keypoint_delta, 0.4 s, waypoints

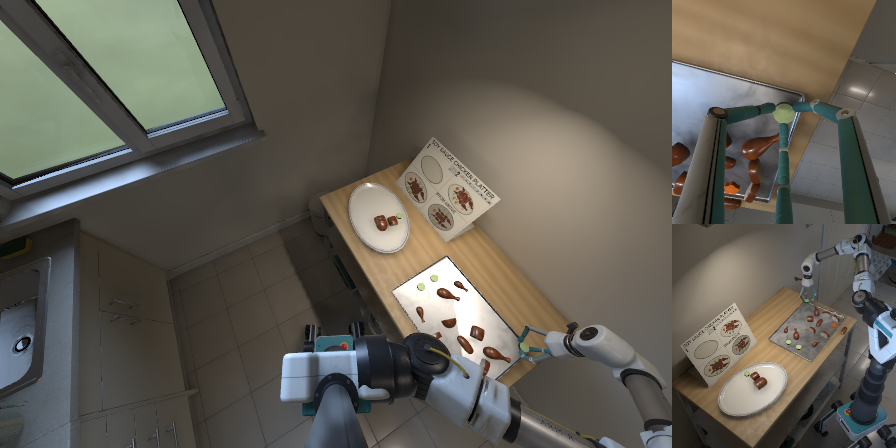R 702 988 21, -1 100 0, 25 0 -97, 30, tips 0 -21 200, 19 11 200, -18 10 199. Base. Camera 1036, -1 87 49, 100 1 0

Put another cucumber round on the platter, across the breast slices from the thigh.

R500496500504501485496501514t500505499i493497498m505497499 B500500500
